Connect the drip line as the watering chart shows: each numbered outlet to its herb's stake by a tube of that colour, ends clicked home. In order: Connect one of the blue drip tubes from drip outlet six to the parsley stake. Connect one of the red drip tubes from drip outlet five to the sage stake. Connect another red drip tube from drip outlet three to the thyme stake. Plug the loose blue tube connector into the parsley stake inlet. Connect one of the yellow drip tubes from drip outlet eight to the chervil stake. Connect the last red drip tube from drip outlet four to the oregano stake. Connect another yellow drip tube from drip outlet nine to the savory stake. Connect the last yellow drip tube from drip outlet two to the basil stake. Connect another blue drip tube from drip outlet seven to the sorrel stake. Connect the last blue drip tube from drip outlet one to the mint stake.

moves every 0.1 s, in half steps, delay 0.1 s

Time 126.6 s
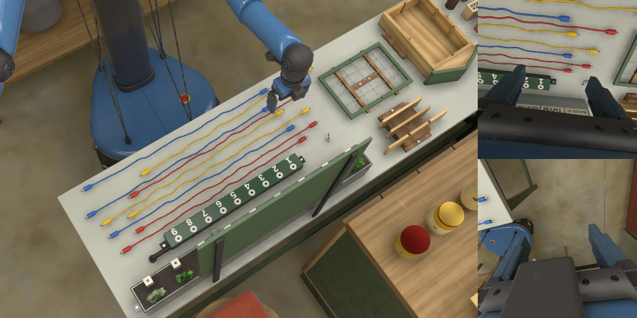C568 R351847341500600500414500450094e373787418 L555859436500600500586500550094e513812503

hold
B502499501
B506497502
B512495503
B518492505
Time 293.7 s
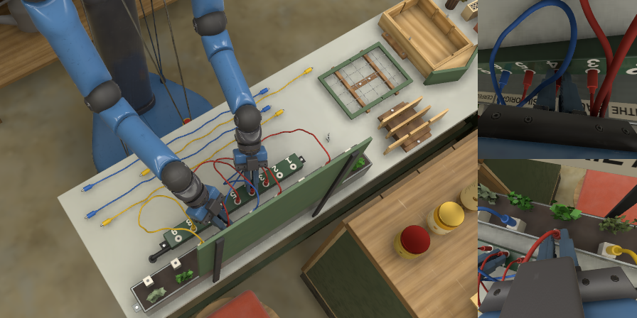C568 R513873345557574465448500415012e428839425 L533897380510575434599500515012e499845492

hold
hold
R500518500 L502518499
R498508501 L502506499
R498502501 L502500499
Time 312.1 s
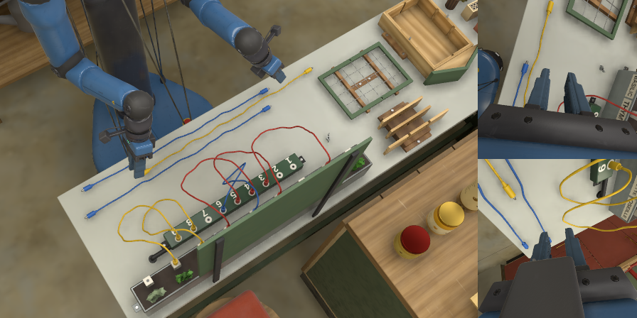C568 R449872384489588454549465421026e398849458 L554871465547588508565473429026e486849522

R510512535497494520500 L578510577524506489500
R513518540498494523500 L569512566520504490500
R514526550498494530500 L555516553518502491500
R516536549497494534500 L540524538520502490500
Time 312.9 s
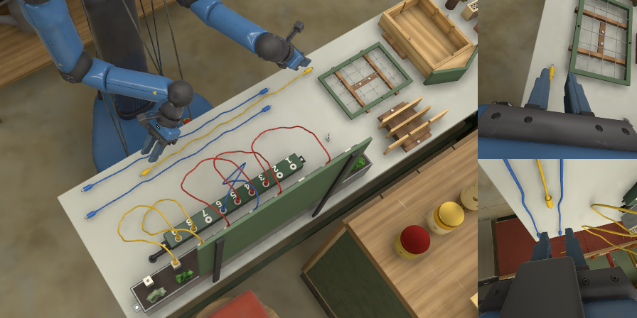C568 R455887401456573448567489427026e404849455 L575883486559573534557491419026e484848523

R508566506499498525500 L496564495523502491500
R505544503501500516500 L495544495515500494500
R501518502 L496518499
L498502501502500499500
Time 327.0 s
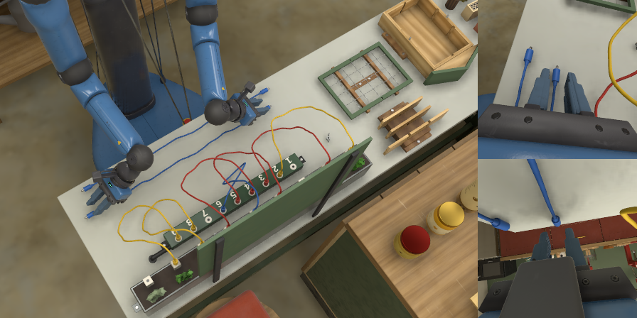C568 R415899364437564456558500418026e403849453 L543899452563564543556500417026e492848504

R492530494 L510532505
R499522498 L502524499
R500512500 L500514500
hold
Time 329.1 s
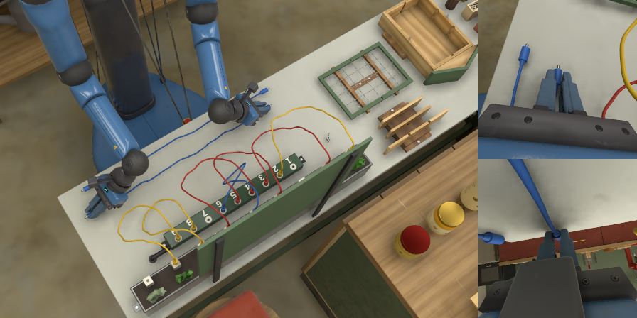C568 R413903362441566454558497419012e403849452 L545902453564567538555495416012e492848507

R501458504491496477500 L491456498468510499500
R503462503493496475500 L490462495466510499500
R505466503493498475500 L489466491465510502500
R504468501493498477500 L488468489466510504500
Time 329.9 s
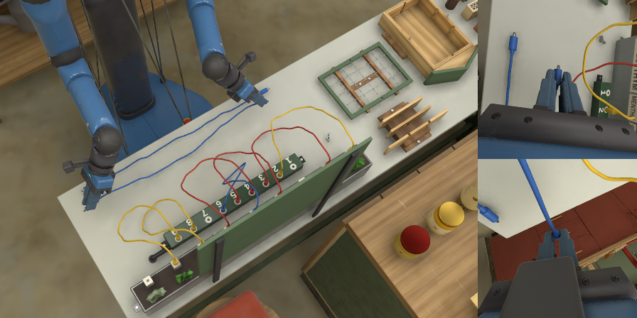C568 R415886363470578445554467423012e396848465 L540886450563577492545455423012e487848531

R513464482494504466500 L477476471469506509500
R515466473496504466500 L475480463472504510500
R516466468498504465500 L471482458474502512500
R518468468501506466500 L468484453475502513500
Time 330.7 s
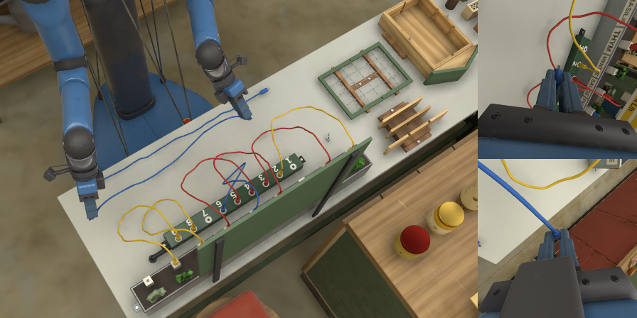C568 R421872352505583445526446420012e400849459 L526877430547576456555435447012e488847535

R515476473505510476500 L447478426474494524500
R515474473505510476500 L447476424479492527500
R517474472506510477500 L446474422481490528500
R516472470508510477500 L444476422481488528500
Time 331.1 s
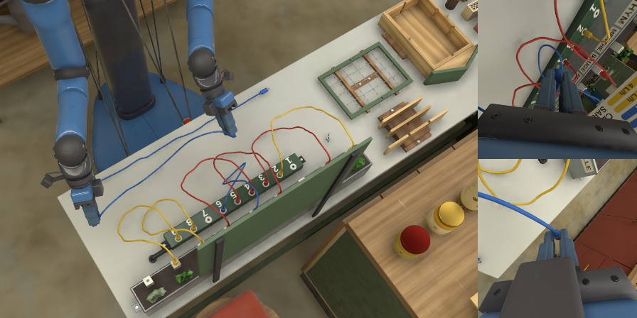C568 R425867346516583447509445417012e402849450 L514871413536575444570439463012e490848525

R516472470508512477500 L445476424483486528500
R520470467512514476500 L452478435489486526500
R524466462513516473500 L461484445492488523500
R528466459513518473500 L469490449493488521500
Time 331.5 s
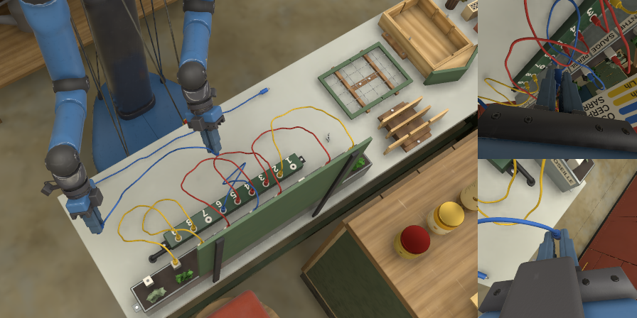C568 R429860338527583452491452413012e403847439 L503867398527575439584451477012e490849511

R532468458515518473500 L474494447493488521500
R535472457517518472500 L478498444493486521500
R541476453518518474500 L481504441494484523500
R550484450518516474500 L490516434495482524500
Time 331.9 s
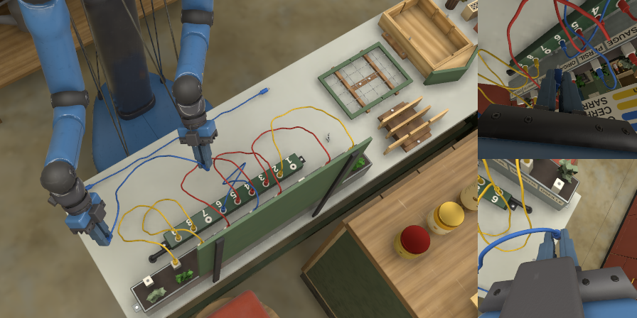C568 R437854329538582457469467411012e405843425 L497866385522576438593465489012e489847499

R558490448518516474500 L499526430495480526500
R564500448516516477500 L509536429494480529500
R565510450515514479500 L516546431494482529500
R558524456513510482500 L516552439495484524500
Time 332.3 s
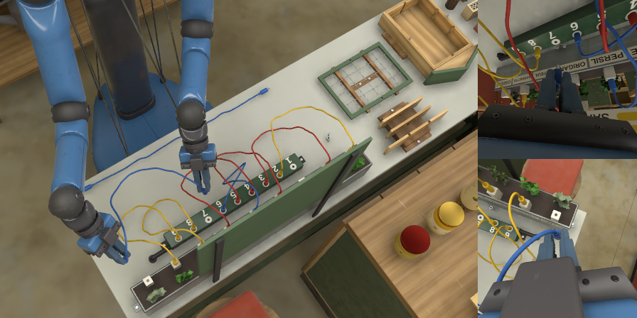C568 R450853317548580463454487412012e408837413 L497873369515577438599485505012e490844486

R548536465510508485500 L513554451495486520500
R531546477505506490500 L510554470496490514500
R515554487502504493500 L506550486498494507500
R507552496501502496500 L502544493499498502500
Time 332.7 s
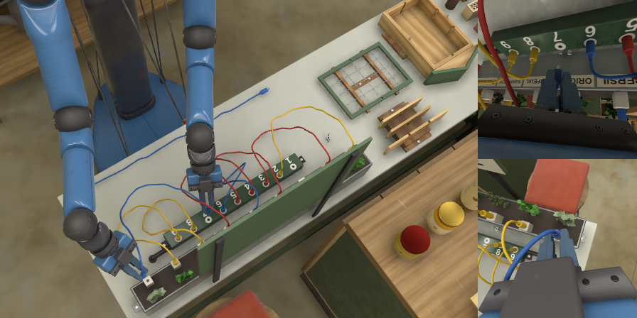C568 R459862310554577466449499414012e411833406 L500885360511577437599498515012e491840477

R504542499501500498500 L501536496499500502500
R502524501 L502520499
hold
hold
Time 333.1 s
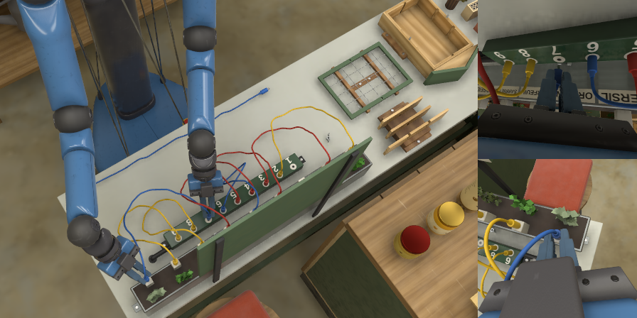C568 R460869309555576467448500414012e411833406 L500892359510577436599500515012e492839476

hold
L498500501
hold
R500498500
L500498500
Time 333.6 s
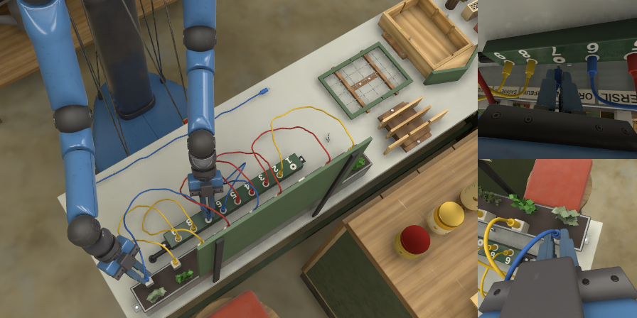C568 R460869309555577467448500414012e411833407 L500892359510577436599500515012e492839476

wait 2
R498504501 L500506500
R498510501 L500514500
R499514502 L500514500
R501514502 L500514500
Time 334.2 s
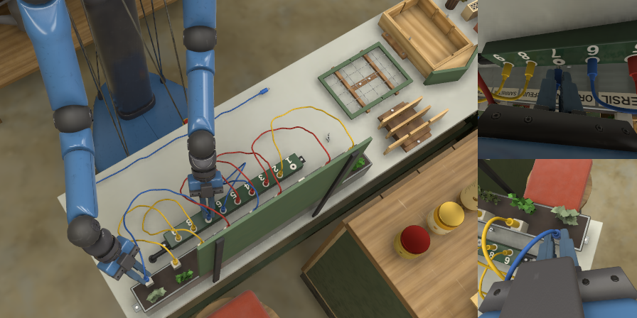C568 R460870309555576467448500414012e411834407 L500893359510577436599500515012e492839475

R500514500 L501514502
R500518500 L501518502
R500524500 L501524502
R500530500 L501528502
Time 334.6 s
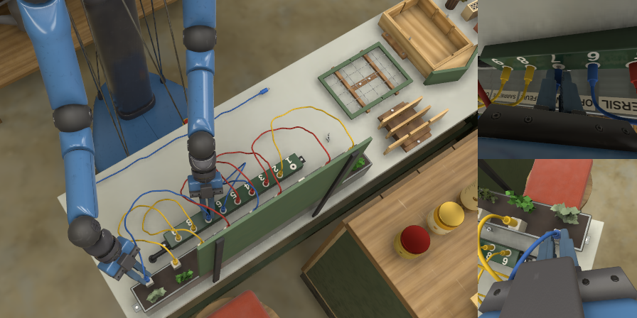C568 R460872309556576466448500414012e411834407 L500895359510576435599500515012e492839475

R500532500 L501534502
R500536500 L501536502
R500536500 L500530500
R500530500
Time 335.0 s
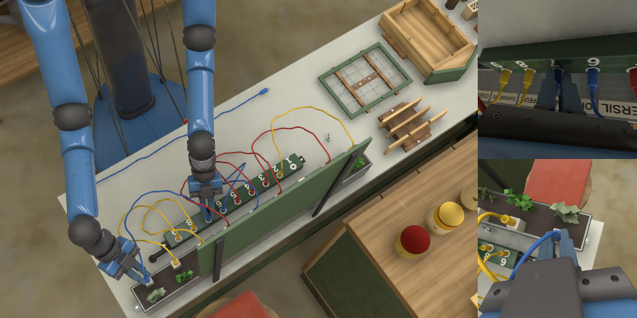C568 R460874309556575465448499414012e411834407 L500897359510574434599500515012e492839475

hold
hold
hold
R500518500 L500518500
R498506501 L500506500
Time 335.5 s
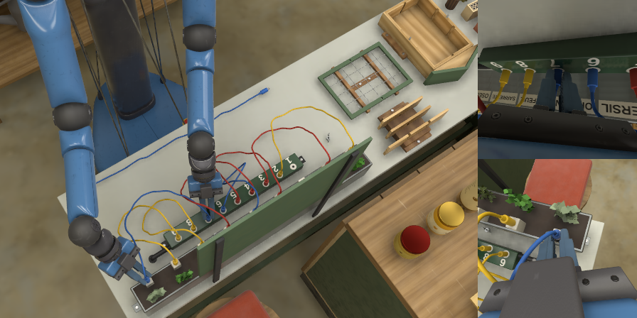C568 R460874309557574465448499414012e411834407 L500897359510574434599500515012e492839475

R498500501 L500500500
R498496501503500503514 L500496500502500501514
hold
hold
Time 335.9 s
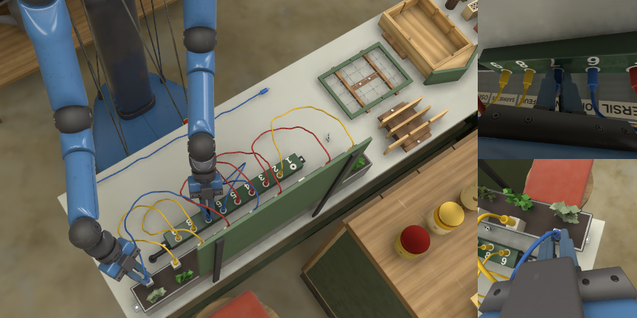C568 R460874309555577467448500414012e411834407 L500897359509577436599500515012e492839475

L500496500
hold
hold
R499496502 L501498504
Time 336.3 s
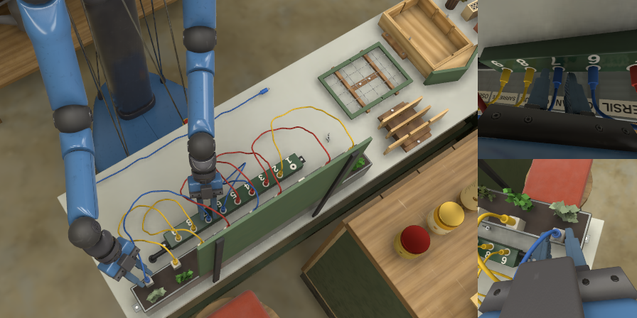C568 R459873309555577467448500414026e411834407 L500896358509576436599500515026e492839475

R482480511498500501500 L497482520501500498500
R465464523498498501500 L493462540
R448452538497496505500 L484442554503500495500
R440448546494494508500 L479428558504500493500
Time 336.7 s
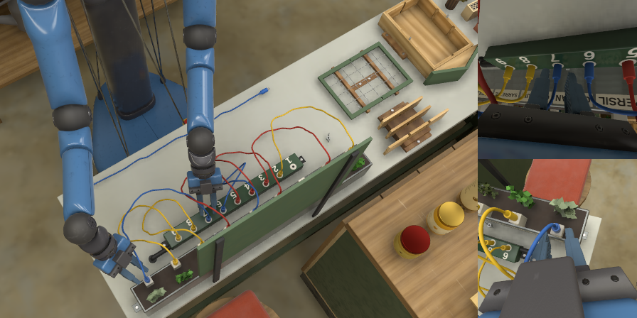C568 R456869312555577467449499414026e409836409 L500892363510577437599499515026e491841480

R455464538496494507500 L472418556506500492500
R471482523498494507500 L469414552507500490500
R462486528495490512500 L476422555509500487500
R443482539490486517500 L485432556510502485500
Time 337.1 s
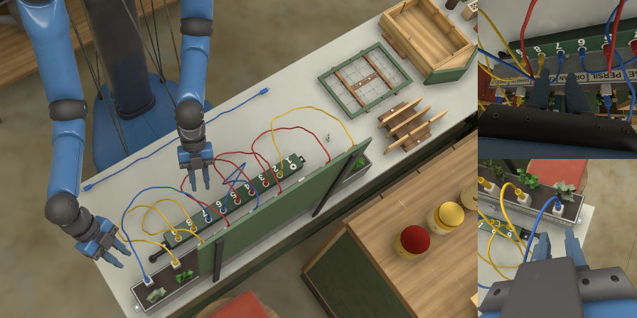C568 R446861320552579466453493412026e406839415 L494874376515578440599492515026e489845489

R434484540488482522500 L497452561513504482500
R433492536489478526500 L510472566516506477500
R440498532490478530500 L519486567518506476500
R448502529490480530500 L526492568520508476500
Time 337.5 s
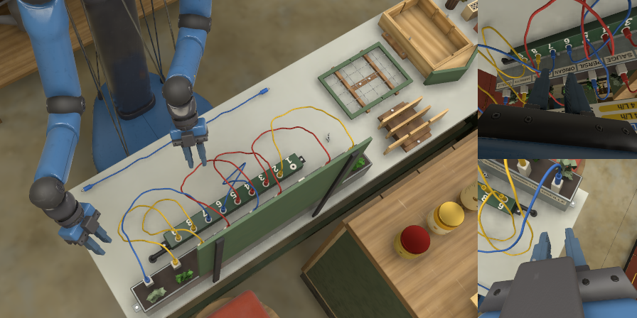C568 R432858328543583466467479408026e403842421 L493863389525581446597477510026e488846494

R456508534492480529500 L529498565520510476500
R462512542492480531500 L531502564521510477500
R471512550493482533500 L533506565519510480500
R479514556493482533500 L537508564520510482500
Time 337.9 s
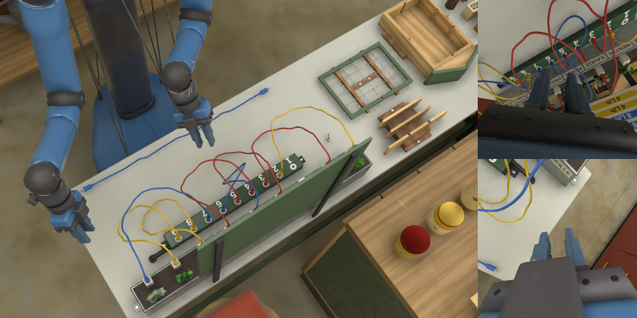C568 R422859336528589465488467406026e402844427 L499862404536582456592460499026e488848501

R485516558494482531500 L543510569524512481500
R492516559496484530500 L547514576526514480500
R494516558496486530500 L550516579528514482500
R493516556498488528500 L550516579528514482500
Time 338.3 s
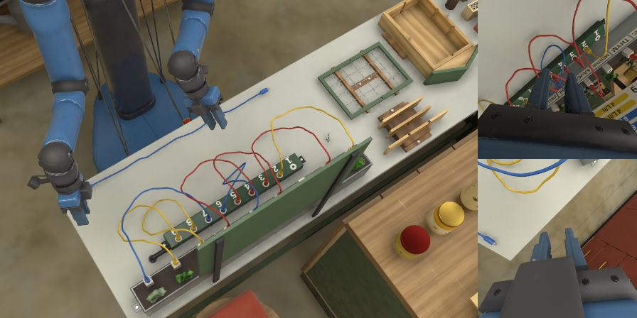C568 R418863349511592463509462408026e403847439 L508864419544583466584449483026e490849511

R493516554498488528500 L547516578530514483500
R495516554498490528500 L546514574531514485500
R495516554499490527500 L546514572532514487500
R494514552499490527500 L544514573534514488500
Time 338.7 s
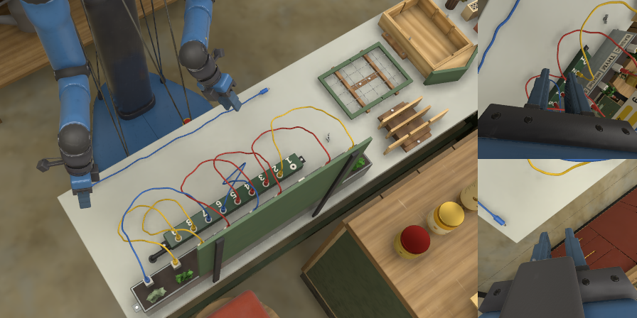C568 R417866361494592461526464410026e402849452 L519867436551583480574445461026e490849522

R495514549499492527500 L543514569534514488500
R495514549499494525500 L542512565533512491500
R493516550499492527500 L541512563535510490500
R494518552502492530500 L538514560535510492500
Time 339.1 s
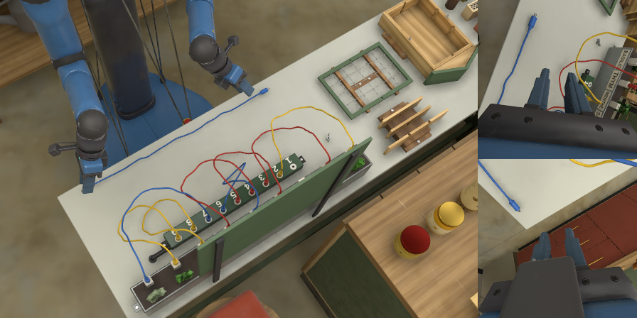C568 R416869372478589460538470413026e398849463 L529871452557582495564452440026e489848530

R496526553501494533500 L531522551535508492500
R497536549501494533500 L525530543536508494500
R499546540501494533500 L517538530536508496500
R502552529502496530500 L509548518536506496500
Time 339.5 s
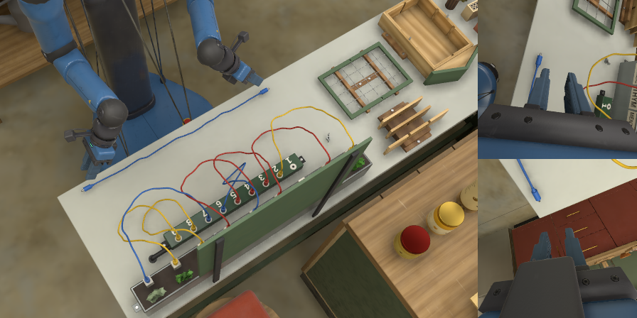C568 R415875384458581458549481415026e391847469 L536876464561578513557468424026e487847533

R505560517502498529500 L502558506536504496500
R509566508501500527500 L495564497536502496500
R507562504503500524500 L494562493533502499500
R505552503501500518500 L496552495529502500500
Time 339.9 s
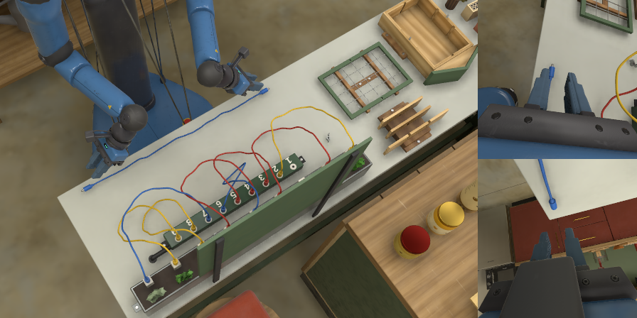C568 R416888388442569458554494416026e390848466 L537888466564569532554489416026e489848526

R503530503501498510500 L498528499516500499500
hold
hold
L498500501
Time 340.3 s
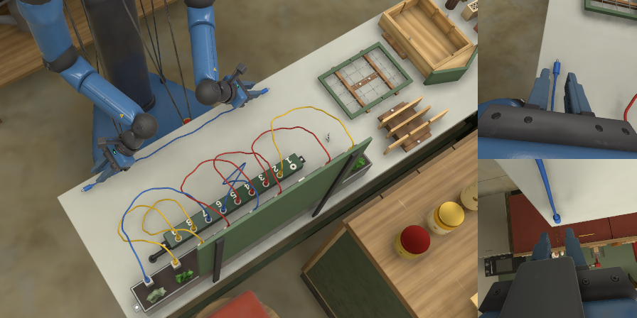C568 R416896389436564458555500416026e392848463 L536895465565564541553500415026e490849520

R498500499 L502502501
R486506487 L512506505
R473514479500502500500 L522512512
R466522476 L530520518
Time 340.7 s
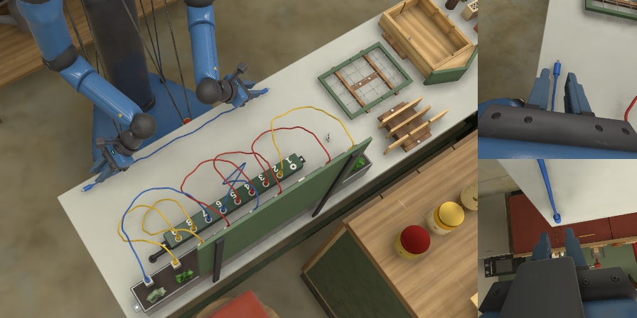C568 R415896388436564458555500416026e392848464 L537896466565564541553500415026e490849521

R466526476 L533528520
R477530486 L523532514
R492530494 L508532506
R499522498 L502524499
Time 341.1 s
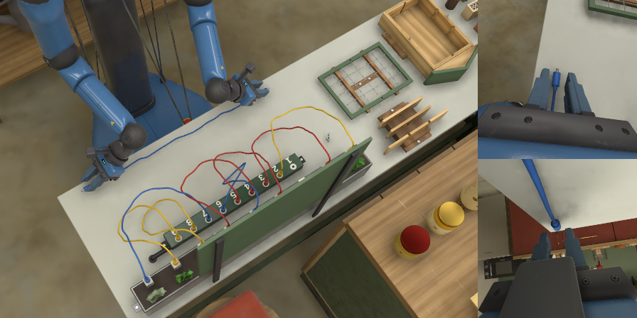C568 R408902383435564459554500416026e393848465 L544902470565564541553500416026e489849522

R500512500 L499514498
R500506500
L500504500
hold
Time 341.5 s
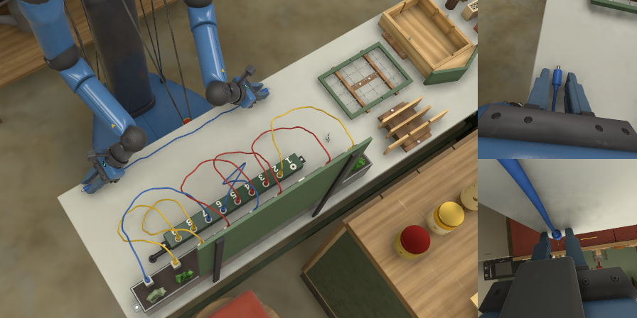C568 R408905383435564458554500416026e393848464 L544905470565564541553500415026e489849522

hold
R500502500502500499474 L500504500501500502474
hold
hold
hold
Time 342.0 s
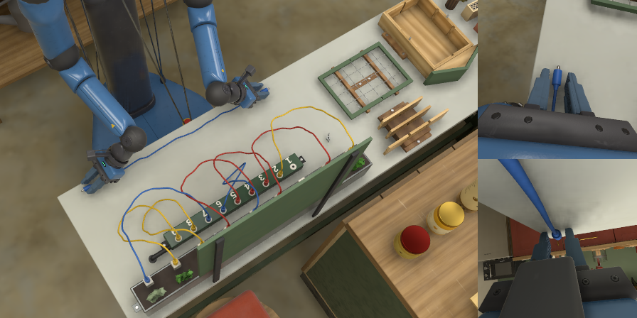C568 R408905383435564458554500416026e393848464 L544905470565564541553500415026e489849521

hold
hold
L501504502500500500500
hold
hold
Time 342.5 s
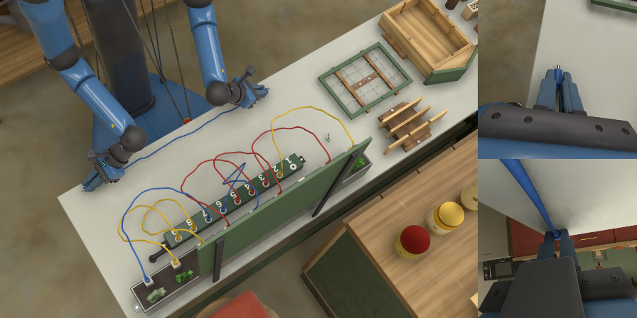C568 R408905383436564459554500416012e393848464 L544905470565564541553500415012e489849521

hold
R500484500495498491500 L499484502492504502500
R502466501491494482500 L498464501482506503500
R505456505488492474500 L498454501476508503500
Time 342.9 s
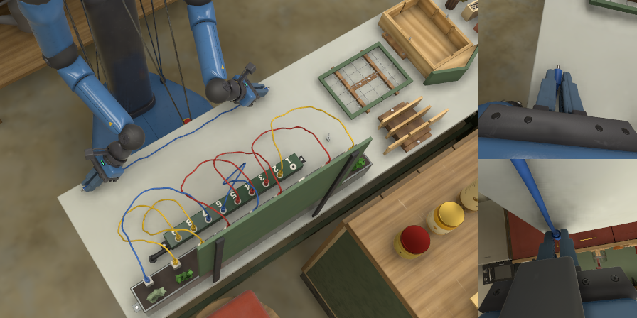C568 R408903383439566456555495417012e392848466 L544903469565566537552497414012e489849523

R507456510487490470500 L496456501471510502500
R512460511487490468500 L496462499470510502500
R515466510487490468500 L495468497470508504500
R517470510489490468500 L496468495471508506500
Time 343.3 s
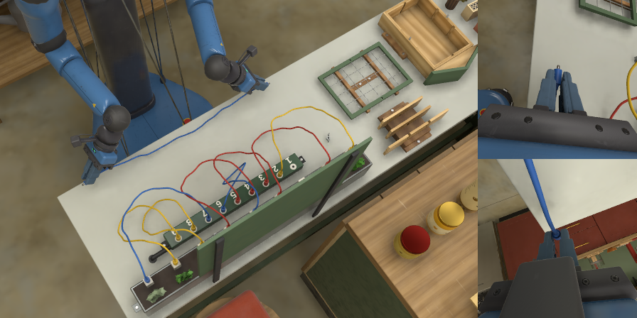C568 R411894385459573446557475422012e384845476 L543894469565574517546479414012e485847535

R517470510491492467500 L496468495471508506500
R519468509493492467500 L496468495469506509500
R522468510493492467500 L497466490470504511500
R530470510496494470500 L501468483468502513500
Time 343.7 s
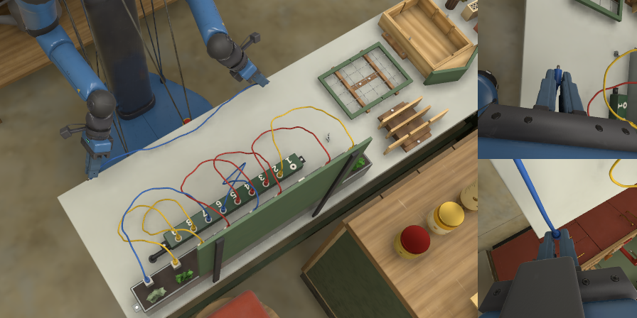C568 R415887387482577439553455428012e378841486 L542886468560580495544462418012e480844545

R538476508497496474500 L507470475467502516500
R543482506500498477500 L513474467470500517500
R549482505500498479500 L516476462471498517500
R564480505500498479500 L517480464475498515500
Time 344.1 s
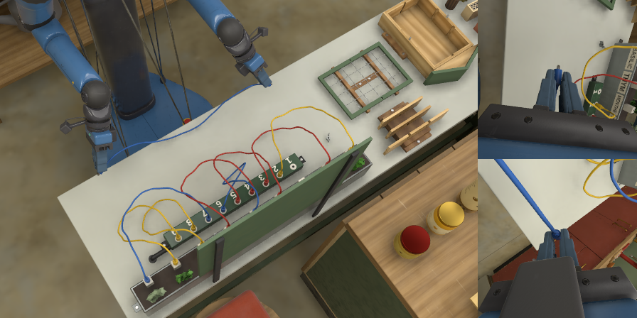C568 R423881389499578437545444430012e375839490 L544880462550583476549449429012e474843545

R579480507502498477500 L515484471479496514500
R592478509503498474500 L510488478484496511500
R602474508504498470500 L508490483490498509500
R607472509506500471500 L506492486492498509500
